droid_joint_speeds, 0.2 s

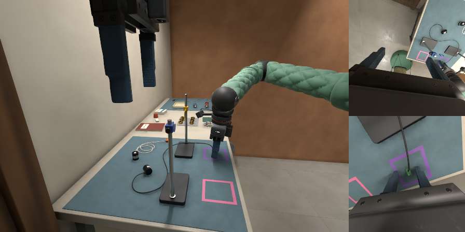R joints 113 69 -115 133 -93 81 -102, 578 -325 19, 10 -2 -99, -26 -96 -1, 45. L joints 100 27 -68 95 102 -115 72, 738 43 328, 0 0 -100, 0 -100 0, 110. Torso joints 477. Base. Camera 662 279 357, 11 -95 -31, -99 -11 -3

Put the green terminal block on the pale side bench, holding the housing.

[0.00, 0.00, 0.00, 0.00, 0.00, 0.00, 0.00, 0.59, 0.00, 0.00, 0.00, 0.00, 0.00, 0.00, 0.00, 0.00, 0.000, 0.000, 0.000, 0.00]
